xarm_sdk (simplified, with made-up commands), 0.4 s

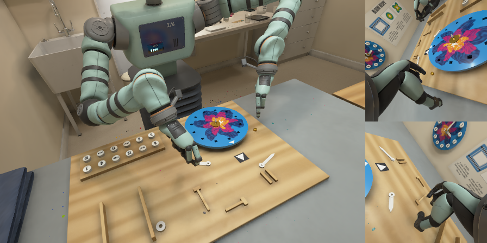R 598 -134 93, 0 0 -100, 97 24 0, 27, tips 13 12 90, 13 67 92, 6 37 62. L 490 191 69, 0 0 -100, -77 64 0, 48, tips 13 2 103, 12 -80 105, 5 -37 62. Base. Camera 914 -239 480, -74 25 -62, 40 91 -10
right.set_servo_cartesian([597.8, -133.5, 93.2, -179.8, -0.2, 104.1])
right.set_gripper_position(284)
right.move_thumb(13.1, 12.2, 90.2)
right.move_index(13.5, 66.7, 91.9)
right.move_middle(5.7, 36.8, 62.1)
left.set_servo_cartesian([490.3, 191.5, 68.5, -179.9, 0.2, -129.7])
left.set_gripper_position(506)
left.move_thumb(12.8, 2.2, 103.4)
left.move_index(12.4, -80.3, 104.5)
left.move_middle(4.7, -36.5, 62.3)
base.move(0.0, 0.0, 0.0)

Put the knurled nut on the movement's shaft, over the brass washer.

right.set_servo_cartesian([664.9, -219.3, 91.7, -180.1, -0.1, 101.0])
right.set_gripper_position(287)
right.move_thumb(13.1, 12.3, 90.2)
right.move_index(13.4, 66.9, 91.9)
right.move_middle(5.7, 36.8, 62.2)
left.set_servo_cartesian([490.3, 191.2, 68.5, -180.0, 0.2, -129.7])
left.set_gripper_position(504)
left.move_thumb(13.0, 2.2, 103.8)
left.move_index(12.9, -80.4, 104.6)
left.move_middle(4.7, -36.5, 62.2)
base.move(-0.1, 0.0, 0.0)
